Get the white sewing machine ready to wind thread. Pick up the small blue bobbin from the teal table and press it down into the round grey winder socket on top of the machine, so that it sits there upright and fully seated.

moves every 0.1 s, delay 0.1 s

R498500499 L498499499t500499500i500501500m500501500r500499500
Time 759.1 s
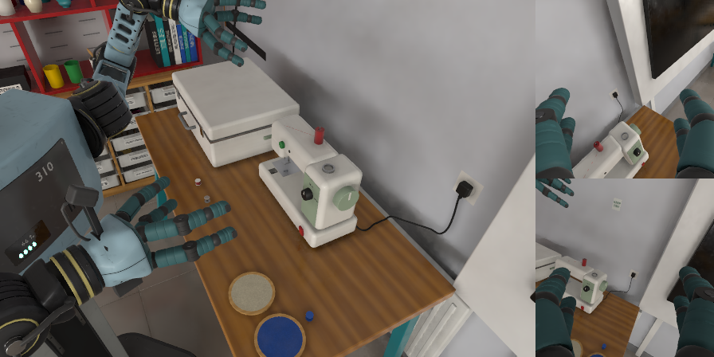C542 R473583330570507571570471435112t519434631i519566631m481566631r481434631e407643259 L489563429594529482474526407112t519566631i519434631m481434631r481566631e399603474

L502504498500502501500t500488500i500512500m500512500r500488500
L509512497500504503500
L518523494501507505500t500489500i500511500m500511500r500489500
R499499500 L525534490501510508500t500489500i500511500m500511500r500489500
L529544485501512509500t500489500i500511500m500511500r500489500
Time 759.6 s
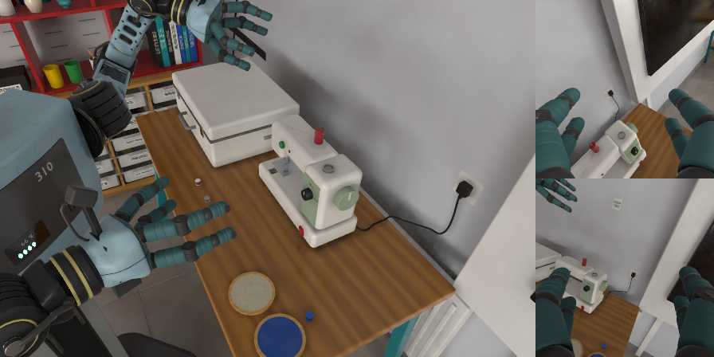C542 R472583330570507571570471435112t519434631i519566631m481566631r481434631e407643259 L494570427591534476466525409089t519552631i519447631m481447631r481553631e399602474

L530551481501513510500t500489500i500511500m500511500r500489500
L527556478501513509500t500489500i500511500m500511500r500489500e508497502
L524558476501513509500t500489500i500511500m500511500r500489500e513496502
L520559474502512508500t500489500i500511500m500511500r500489500
L518559473502510508500t500488500i500511500m500511500r500489500
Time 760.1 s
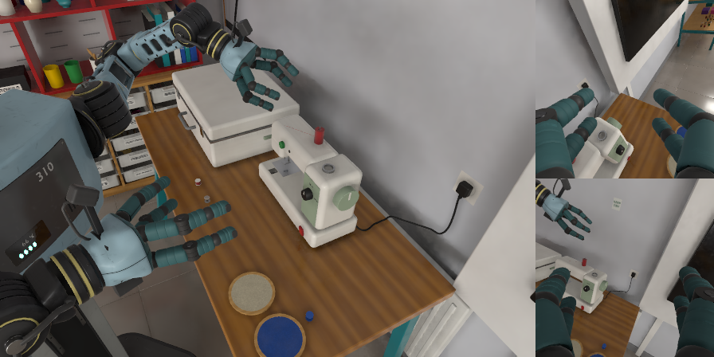C542 R473583330570507571570471435112t519434631i519566631m481566631r481434631e408643259 L505591419580545462449521417058t519536631i519461631m481461631r481539632e402601475

L515560472501509507500t500495500i500512500m500512500r500488500
L513561472501508507500t500494500i500505500m500505500r500495500
L511561472501508506500i500506500m500506500r500494500e524493502
L510561471501508506500t500494499i500506499m500506499r500494499e530494501
L510561471501507505500t500489497i500516496m500516496r500484496e533498500
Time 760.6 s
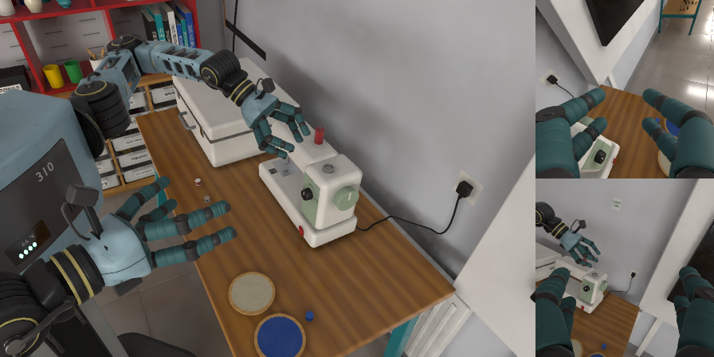C542 R473583330570507571570471435112t519434631i519566631m481566631r481434631e407643259 L512617407570554453436516425037t519526631i519473632m481473632r481527632e410597476

L509562471501506505500t500499500i500502500m500502500r500498500
L508562472501506504500r500502500
L507562472500506504500t500505501
L507562472500506504500t500503500
L507562472501505504500i500498500m500498500
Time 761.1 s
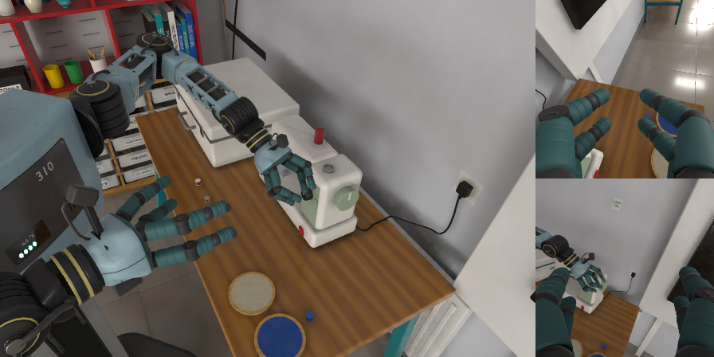C542 R473583330570507571570471435112t519434631i519566631m481566631r481434631e407643259 L517644395561558447429512431031t519524631i519477631m481477631r481524631e426596475

L507562472501505504500
L507562473501504504500
L507563473501505503500
L507563474501505503500
L506563473500505503500e538531471
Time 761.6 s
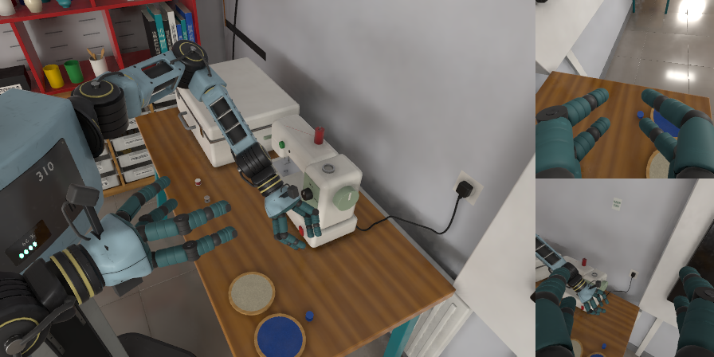C542 R473583330570507571570471435112t519434631i519566631m481566631r481434631e407643259 L521671384554562443423509437034t519525631i519475631m481475631r481525631e446598468

L506563473500504504500e530541470
L506563474500504504500e524545469
L507563475501504504500e522544465
L508560477501505504500e521538462
L508555479501505504500
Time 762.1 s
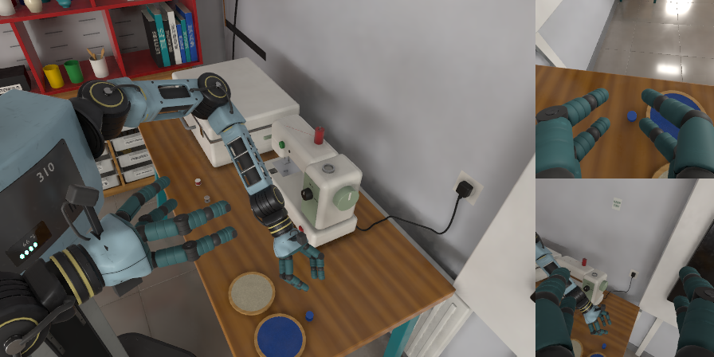C542 R473583330570507571570471435112t519434631i519566631m481566631r481434631e408643259 L524698373546565440418505443034t519525631i519475631m481475631r481525631e460613455

L507547482500504503500
L507539485501504503500
L505530488501504502500
L505521492501503502500
L503513495501502501500
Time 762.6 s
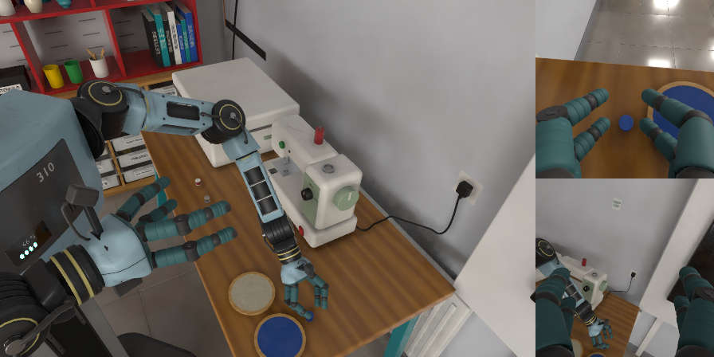C542 R473583330570507571570471435112t519434631i519566631m481566631r481434631e407643259 L527717367538568437414501449034t519525631i519475631m481475631r481525631e469621438

hold
hold
hold
hold
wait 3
L498498499
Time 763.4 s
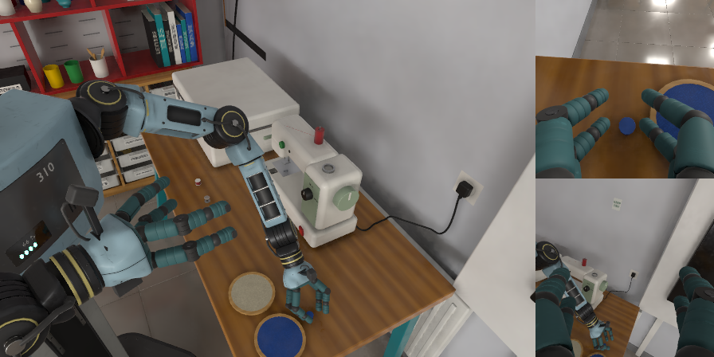C542 R473583330570507571570471435112t519434631i519566631m481566631r481434631e407643259 L528719366537568437414500450034t519525631i519475631m481475631r481525631e472622433

hold
hold
L498499500
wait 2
Lt500499500i500502500m500502500
L499501500t500496500i500505500m500505500r500496500
L498503500
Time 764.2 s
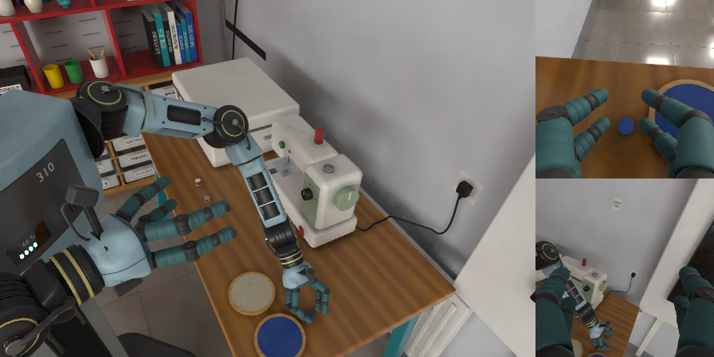C542 R473583330570507571570471435112t519434631i519566631m481566631r481434631e407643259 L527719366537568437414500450033t519525631i519476631m481476631r481525631e472622434

L498505499t500496500i500505500m500505500r500496500
L498505499t500496500i500505500m500505500r500496500
L498503499t500496500i500505500m500505500r500496500
Lt500496500i500505500m500505500r500496500
Lt500496500i500505500m500505500r500496500
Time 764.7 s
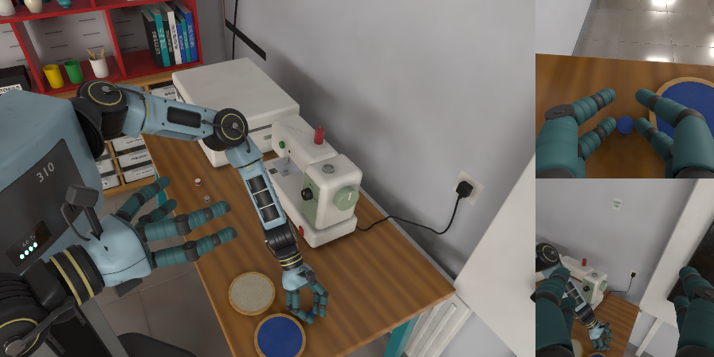C542 R473583330570507571570471435112t519434631i519566631m481566631r481434631e407643259 L527721365537568437414500450019t519518631i519483631m481483631r481519631e471623432

Lt500496500i500505500m500503500r500496500
Lt500496500i500505500m500500499r500501500
Lt500496500i500505500m500500499
Lt500496500i500505500
Lt500496500i500505500
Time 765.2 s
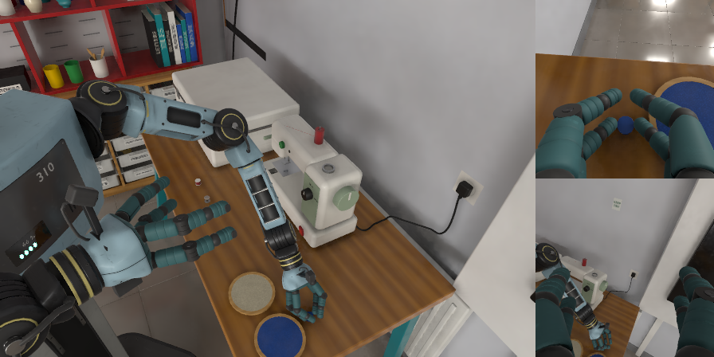C542 R473583330570507571570471435112t519434631i519566631m481566631r481434631e407643259 L527721365537568437414500450006t519512631i519490631m481484631r481519631e471623432

Lt500496500i500505500
Lt500496500i500504500
Lt500496500
Lt500499500i500502499m500501500r500498500
Lt500497498i500507496m500506498r500493498
Lt500498498i500506497m500505498r500495498
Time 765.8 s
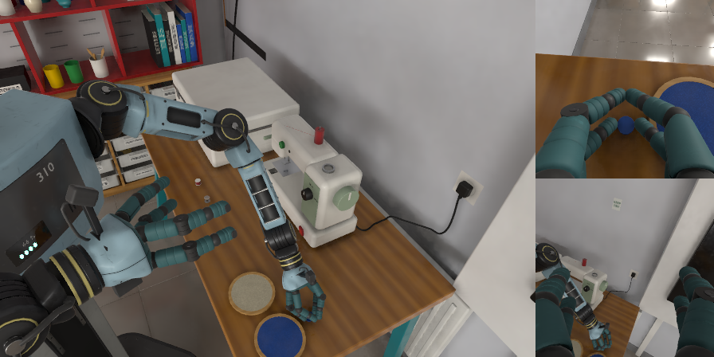C542 R473583330570507571570471435112t519434631i519566631m481566631r481434631e407643259 L527721365537568437414500450000t519508631i519494632m481484631r481519631e471623432

Lt500497499i500506498m500506499r500495499
Lt500497499i500506498m500505499r500495499
hold
L498494501500498500500
L497485502500496500500
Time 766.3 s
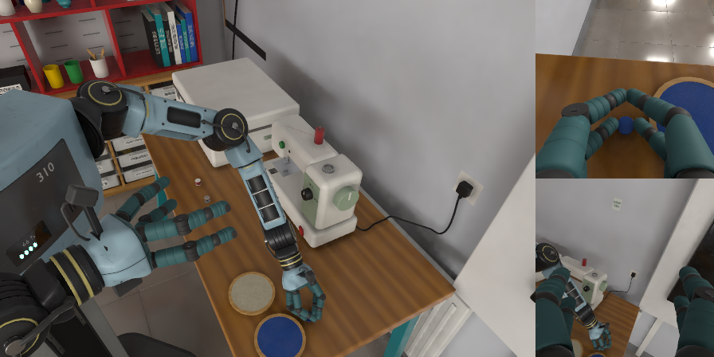C542 R473583330570507571570471435112t519434631i519566631m481566631r481434631e407643259 L527721365537568437414500450000t519508631i519495631m481485631r481518631e471623432

L495472505500492500500i500505498
L493458510500490500500e474497544
L491447517500488500500e469492549
L491440522500488499500t500498499
L490438526500488499500
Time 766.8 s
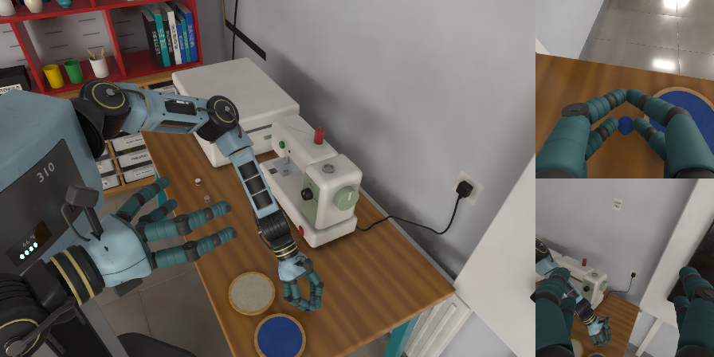C542 R473583330570507571570471435112t519434631i519566631m481566631r481434631e407643259 L525709368543569442420500440000t519508631i519495631m481485631r481517631e464622446

R499500499 L489438527499488499500i500504498
L489438529499488499500
L489440530499487500500
L490441532500487500500
L491442534500487500500
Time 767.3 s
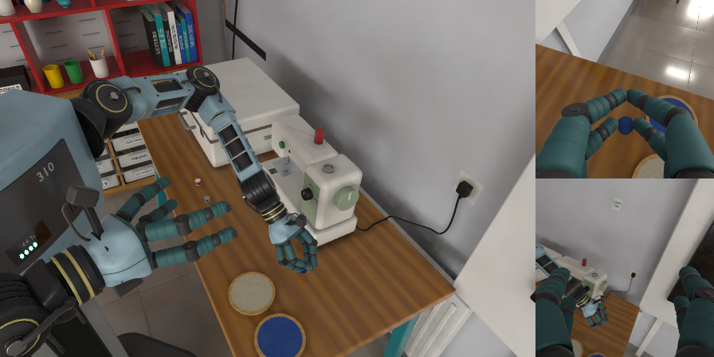C542 R473583330570507571570471435112t519434631i519566631m481566631r481434631e407643259 L522683381554568451432501426000t519508631i519495631m481485631r481517631e452610463

L493444537500487500500i500504498
L496447540500487500500
L500450544499487500500
L505454548499486500500
L509460552499486500500t500498499
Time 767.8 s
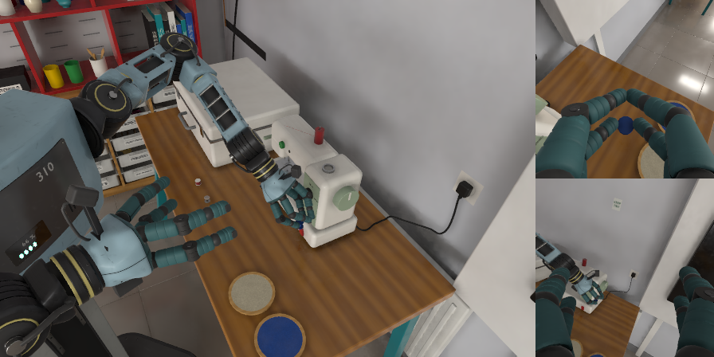C542 R473583330570507571570471435112t519434631i519566631m481566631r481434631e407643259 L520659398563568462448501415000t519508631i519495631m481485631r481517631e439593472

L514466555500486500500
L518474558500486500500e479484503
L522482559500487500500
L524490557500487500500
L525497552500488500500
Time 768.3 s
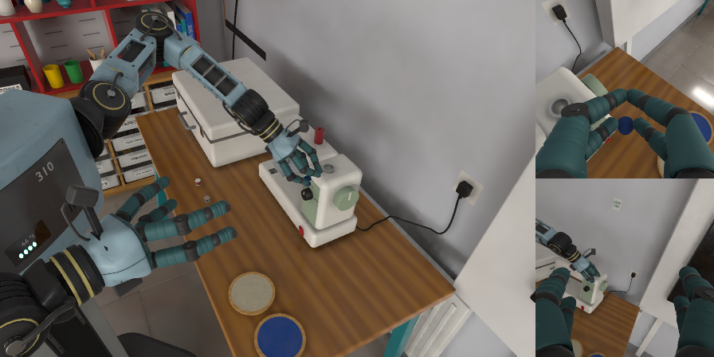C542 R473583330570507571570471435112t519434631i519566631m481566631r481434631e407643259 L527646421569568475466500406000t519508631i519495631m481485631r481517631e428583474

L524503543500489500500
L521507534501491500500
L517509524501492500500
L513509514501494499500t500498499
L509507507500495499500i500503498
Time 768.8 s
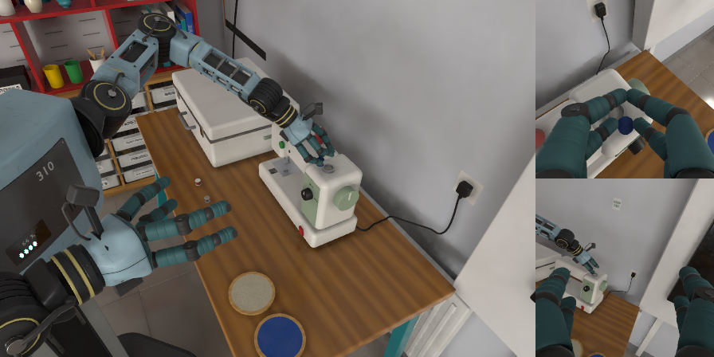C542 R473583330570507571570471435112t519434631i519566631m481566631r481434631e407643259 L537647440571569485480500402000t519508631i519495631m481485631r481517631e430584474

hold
hold
hold
hold
hold
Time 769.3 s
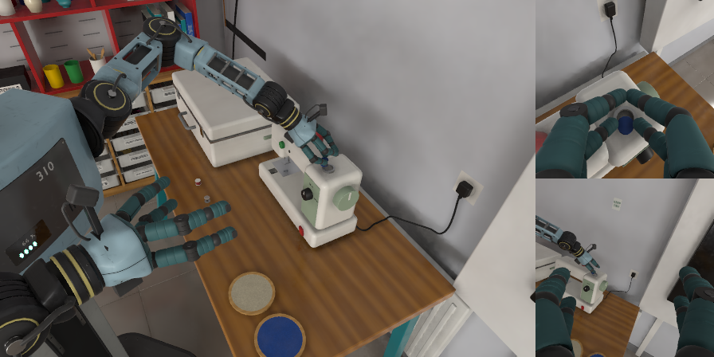C542 R473583330570507571570471435112t519434631i519566631m481566631r481434631e407643259 L540649442572568488484500401000t519508630i519495631m481485631r481517631e432586474

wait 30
L501499499
L503500499
L504500499
L504501499
L504501499
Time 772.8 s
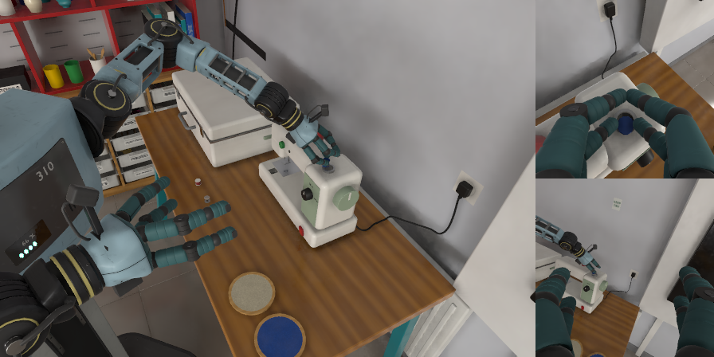C542 R473583330570507571570471435112t519434631i519566631m481566631r481434631e407643259 L541650441572568488484500401000t519508630i519495631m481485631r481517631e433587473

L504501499
L503502499
L501504499
L500505499
L499505499
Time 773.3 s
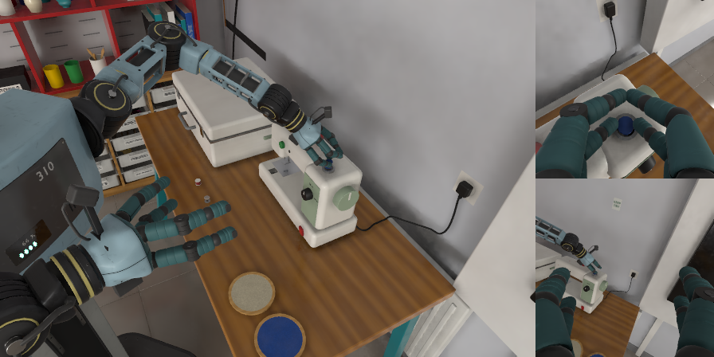C542 R473583330570507571570471435112t519434631i519566631m481566631r481434631e407643259 L543651441572568488484500401000t519508630i519495631m481485631r481517631e435588473

L498504499
L498504499
L498504500
L498504500
L498504500
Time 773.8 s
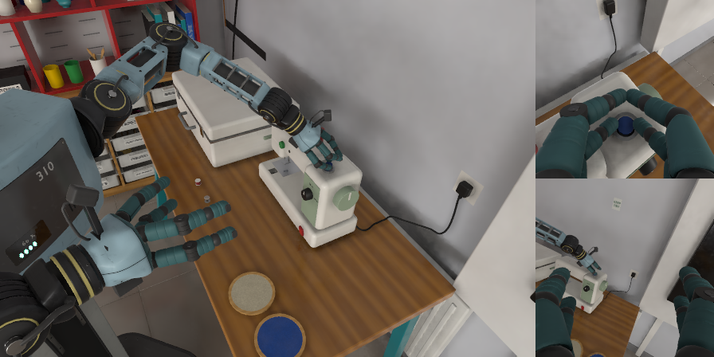C542 R473583330570507571570471435112t519434631i519566631m481566631r481434631e407643259 L543653441572568488484500401000t519508630i519495631m481485631r481517631e435589473

L498504499
L499504499
L499499499
hold
hold
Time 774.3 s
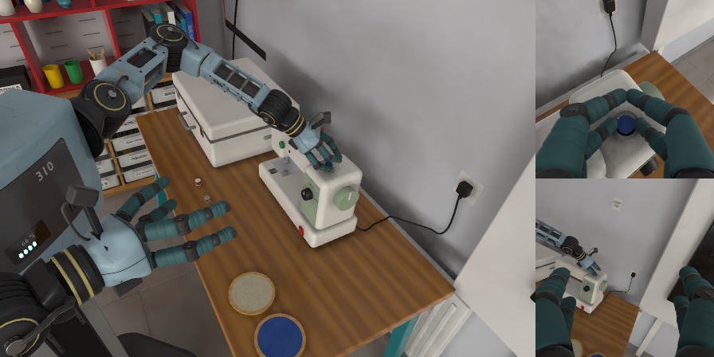C542 R473583330570507571570471435112t519434631i519566631m481566631r481434631e407643259 L543654441572568488484500401000t519508630i519495631m481485631r481518631e436589473

hold
hold
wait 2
Lt500499499r500496498
Lt500505500i500496500m500501499r500499499
Lt500513501i500485501m500495500r500503500
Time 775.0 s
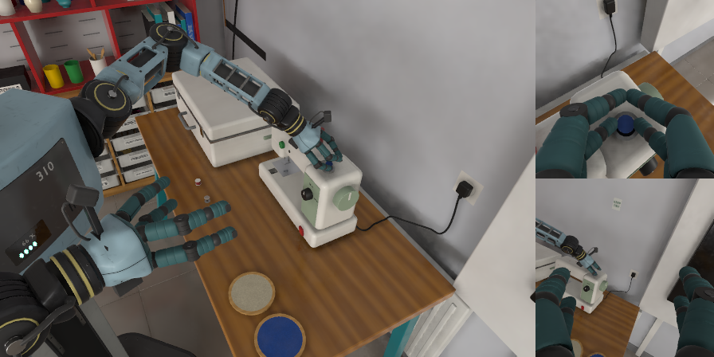C542 R473583330570507571570471435112t519434631i519566631m481566631r481434631e407643259 L543654441572568488484500401000t519508630i519495630m481485631r481518631e435589473

Lt500516501i500480501m500492500r500506500
Lm500492500
Lt500506500
hold
Li500499500m500499500
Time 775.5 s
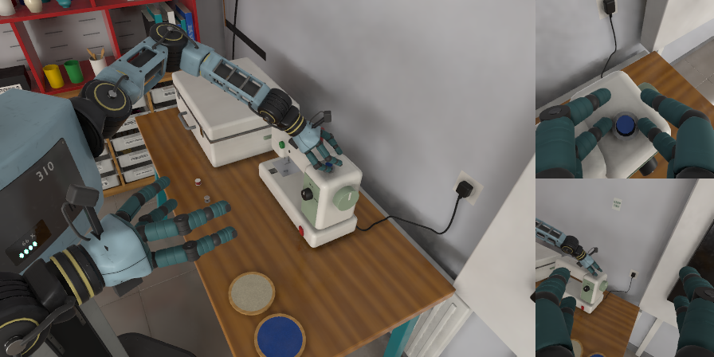C542 R473583330570507571570471435112t519434631i519566631m481566631r481434631e407643259 L543654441572568488484500401032t519525631i519477631m481477631r481523631e435589473

L498496499t500507500i500493500m500492500r500508500
L498490499m500493500
L496481500t500505500
L493469501m500497500r500503500
L487460501
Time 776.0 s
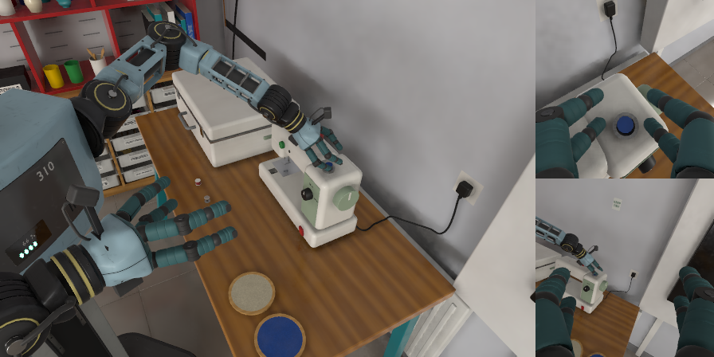C542 R473583330570507571570471435112t519434631i519566631m481566631r481434631e407643259 L542650441572568488484500401045t519531631i519470631m481470631r481531631e435588473

L481457502
L477460502
L477468502
L481477502
hold
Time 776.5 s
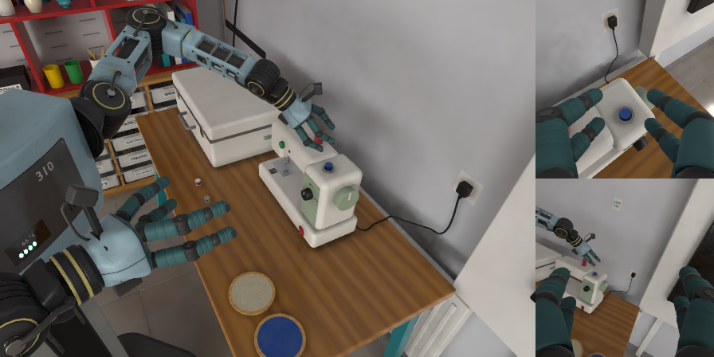C542 R473583330570507571570471435112t519434631i519566631m481566631r481434631e407643259 L535634443572568489484500401046t519531631i519469631m481469631r481531631e425580474

L494495500
hold
hold
hold
hold
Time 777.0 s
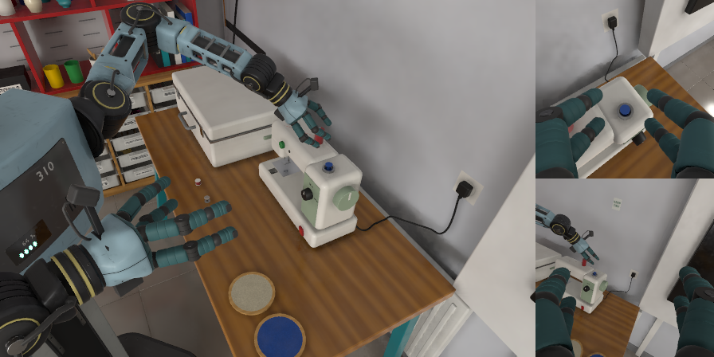C542 R473583330570507571570471435112t519434631i519566631m481566631r481434631e407643259 L533633443572568488484500401046t519531631i519469631m481469631r481531631e422578474

hold
hold
hold
hold
hold
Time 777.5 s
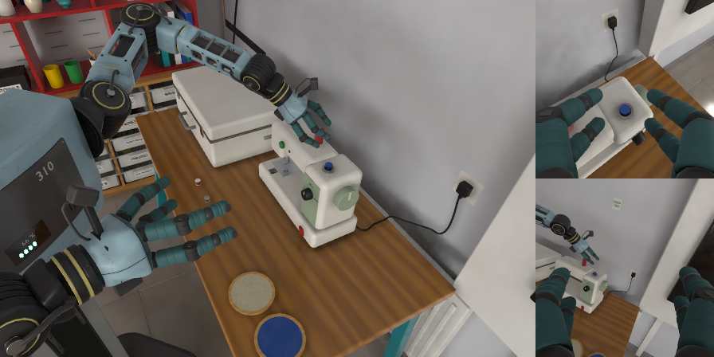C542 R473583330570507571570471435112t519434631i519566631m481566631r481434631e407643259 L533633443572568488484500401046t519531631i519469631m481469631r481531631e422578474

done
